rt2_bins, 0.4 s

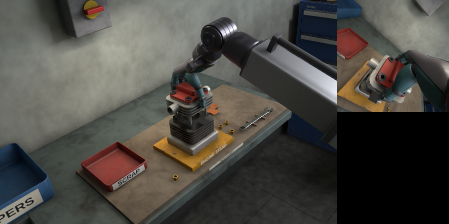R 757 226 189, 0 0 -100, 97 24 0, 93, tips 16 -10 122, 21 103 119, 4 101 123, -12 103 120, -28 95 102. Base. Camera 30 644 658, 77 -37 -52, -49 -86 -11

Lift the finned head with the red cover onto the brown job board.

0 130 122 169 128 128 128 30 128 128 128 128 128 128 128 128 128 128 128 128 128 128 128 128 128 128
